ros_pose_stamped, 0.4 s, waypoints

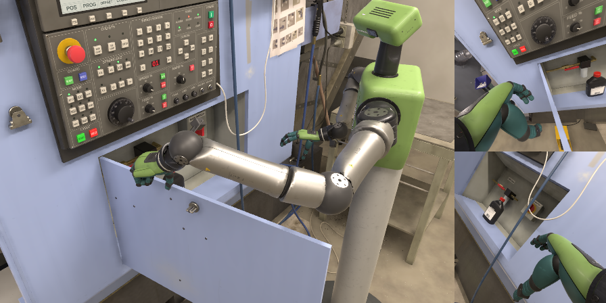R 358 -202 199, 51 9 -85, 84 15 52, 96, tips 15 -12 123, 21 105 124, 4 107 125, -13 107 122, -28 104 102. L 567 590 506, 16 -26 -95, -99 -2 -16, 53, tips 15 -13 124, 24 -80 126, 7 -81 126, -10 -41 66, -21 -39 60. Camera 99 1254 1069, 32 -80 -51, -93 -36 -1
right_pose: {position: {x: 0.3578, y: -0.2024, z: 0.1986}, orientation: {x: 0.619, y: 0.738, z: 0.206, w: 0.176}}
right_gripper: {position: 0.0960}
right_thumb: {thumb_x: 0.0150, thumb_y: -0.0122, thumb_z: 0.1230}
right_index: {index_x: 0.0211, index_y: 0.1054, index_z: 0.1240}
right_middle: {middle_x: 0.0042, middle_y: 0.1067, middle_z: 0.1249}
right_ring: {ring_x: -0.0125, ring_y: 0.1067, ring_z: 0.1216}
right_little: {little_x: -0.0281, little_y: 0.1044, little_z: 0.1022}
left_pose: {position: {x: 0.5666, y: 0.5903, z: 0.5064}, orientation: {x: 0.698, y: -0.699, z: 0.152, w: 0.037}}
left_gripper: {position: 0.0529}
left_thumb: {thumb_x: 0.0153, thumb_y: -0.0127, thumb_z: 0.1240}
left_index: {index_x: 0.0238, index_y: -0.0804, index_z: 0.1255}
left_middle: {middle_x: 0.0066, middle_y: -0.0807, middle_z: 0.1255}
left_ring: {ring_x: -0.0102, ring_y: -0.0406, ring_z: 0.0658}
left_little: {little_x: -0.0211, little_y: -0.0393, little_z: 0.0597}

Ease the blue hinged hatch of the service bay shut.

right_pose: {position: {x: 0.3578, y: -0.2025, z: 0.1986}, orientation: {x: 0.619, y: 0.738, z: 0.206, w: 0.176}}
right_thumb: {thumb_x: 0.0149, thumb_y: -0.0120, thumb_z: 0.1231}
right_index: {index_x: 0.0209, index_y: 0.1052, index_z: 0.1240}
right_middle: {middle_x: 0.0040, middle_y: 0.1074, middle_z: 0.1247}
left_pose: {position: {x: 0.5657, y: 0.5922, z: 0.4412}, orientation: {x: 0.703, y: -0.694, z: 0.150, w: 0.030}}
left_gripper: {position: 0.0531}
left_thumb: {thumb_x: 0.0150, thumb_y: -0.0120, thumb_z: 0.1245}
left_middle: {middle_x: 0.0066, middle_y: -0.0808, middle_z: 0.1255}
left_ring: {ring_x: -0.0103, ring_y: -0.0406, ring_z: 0.0659}
left_little: {little_x: -0.0215, little_y: -0.0393, little_z: 0.0591}
